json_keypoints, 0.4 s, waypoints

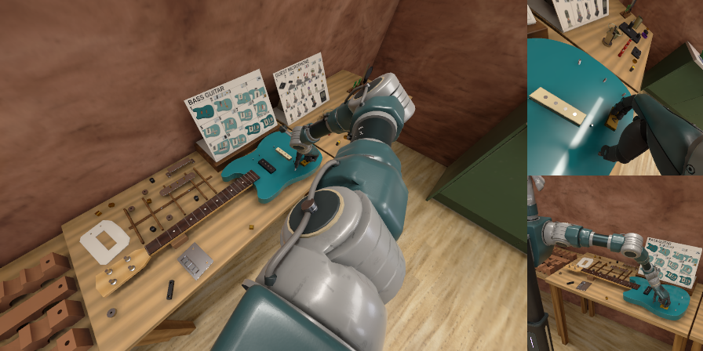R 264 -668 79, 6 11 -99, -27 -96 -12, 58, tips 15 9 124, 24 83 126, 7 81 125, -10 41 66, -22 39 60. Base. Head -57 53. Camera 86 -59 771, 33 -51 -79, -84 -54 0
{"arm": {"points": [257.5, -681.4, 198.4, 274.7, -630.4, 84.3, 253.9, -705.2, 74.5], "thumb": [14.5, 8.9, 124.5], "index": [24.2, 83.4, 125.9], "middle": [6.8, 80.9, 125.3], "ring": [-9.8, 40.6, 66.3], "little": [-21.5, 39.0, 59.7]}, "base": [0.0, 0.0, 0.000], "head": [-0.999, 0.921]}

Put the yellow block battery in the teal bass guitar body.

{"arm": {"points": [259.9, -671.5, 182.2, 271.6, -630.8, 65.5, 255.2, -691.7, 59.8], "thumb": [16.4, 17.9, 125.7], "index": [24.1, 83.5, 124.9], "middle": [6.7, 86.0, 126.3], "little": [-20.7, 39.3, 59.8]}, "base": [0.0, 0.1, 0.000], "head": [-0.997, 0.920]}
